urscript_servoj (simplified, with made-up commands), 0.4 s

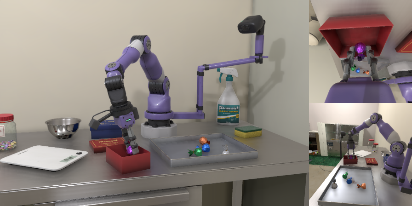R joints 24 41 81 -24 68 58, 337 -93 51, -13 23 -97, -87 -49 0, 28. Camera 1256 -41 337, -99 2 -16, 2 100 0
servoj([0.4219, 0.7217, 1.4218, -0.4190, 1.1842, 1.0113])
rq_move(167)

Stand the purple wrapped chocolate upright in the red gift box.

servoj([0.4133, 0.7829, 1.4480, -0.3470, 1.1002, 0.9401])
rq_move(175)
